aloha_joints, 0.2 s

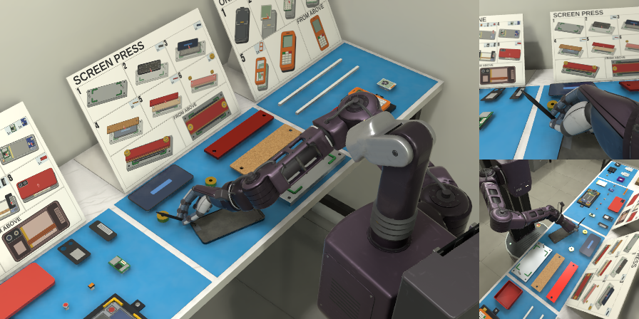R joints 90 23 -112 112 19 -51 146, 513 101 35, 13 68 -72, 99 -14 5, 2, tips 13 32 104, 21 47 105, 4 46 104, -8 34 49, -17 32 45. Torso joints 545. Base. Camera -378 609 1105, 60 -45 -66, -59 -81 0
[1.576, 0.405, -1.952, 1.951, 0.324, -0.896, 2.555, 0.02, 0.013, 0.032, 0.104, 0.021, 0.047, 0.105, 0.004, 0.046, 0.104, -0.008, 0.034, 0.049, -0.017, 0.032, 0.045, 0.545, 0.000, 0.000, 0.000]

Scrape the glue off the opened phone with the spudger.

[1.575, 0.407, -1.953, 1.952, 0.320, -0.896, 2.557, 0.00, 0.015, 0.055, 0.094, 0.018, 0.035, 0.100, 0.004, 0.036, 0.099, -0.008, 0.034, 0.048, -0.017, 0.032, 0.045, 0.545, 0.000, 0.000, 0.000]
